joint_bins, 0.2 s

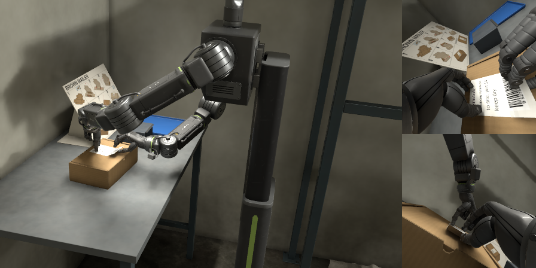R joints 10 13 -70 85 -80 -68 112, 449 10 963, 79 6 -62, 62 -11 78, 14, tips 11 24 104, 17 51 105, 4 52 105, -10 53 102, -23 51 92. L joints 54 20 -80 67 79 -40 -31, 543 1 949, 0 -1 -100, -37 93 -1, 39, tips 14 -12 105, 20 -63 105, 5 -64 105, -8 -34 56, -18 -33 50. Torso joints 930. Base. Camera -125 1455 1699, 16 -91 -39, -98 -20 7

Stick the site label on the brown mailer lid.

114 142 138 154 130 133 110 91 128 123 127 129 132 127 128 132 127 128 132 127 128 133 128 128 128 128 127 128 128 128 129 127 129 128 128 127 129 128 127 129 128 128 128 128 128 128 128 128 128 128
